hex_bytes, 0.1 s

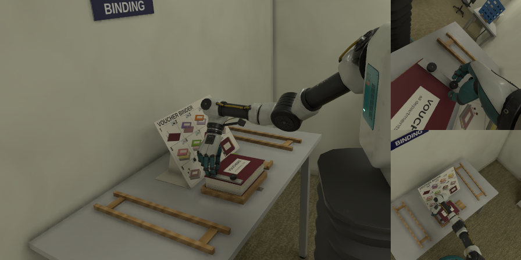R 18 601 1122, 1 100 1, -46 1 -89, 33, tips 15 23 124, 24 71 125, 6 71 125, -10 40 66, -21 39 60. Base. Camera 696, -3 36 93, 100 9 0

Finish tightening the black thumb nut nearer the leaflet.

800800800800800800A86800800800800800800800800800800800800800800800800800800
